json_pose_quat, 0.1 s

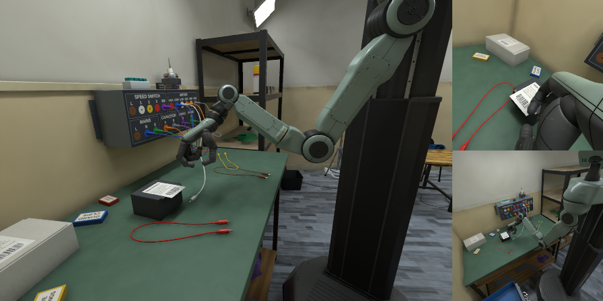R 487 -402 939, 17 28 -94, 77 -64 -5, 10, tips 22 35 128, 24 77 130, 8 52 89, -13 48 80. Base. Camera 868 90 1173, -69 -67 -28, -69 73 -3
{"arm": {"position": [0.487, -0.402, 0.939], "rotation": [0.093, -0.893, -0.417, -0.139], "gripper": 0.010, "thumb": [0.022, 0.035, 0.128], "index": [0.024, 0.077, 0.130], "middle": [0.008, 0.052, 0.089], "ring": [-0.013, 0.048, 0.080]}, "base": [0.000, 0.000, 0.000]}

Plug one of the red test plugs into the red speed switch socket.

{"arm": {"position": [0.508, -0.373, 0.919], "rotation": [0.122, -0.835, -0.521, -0.131], "gripper": 0.011, "index": [0.023, 0.077, 0.131], "middle": [0.008, 0.053, 0.089]}}
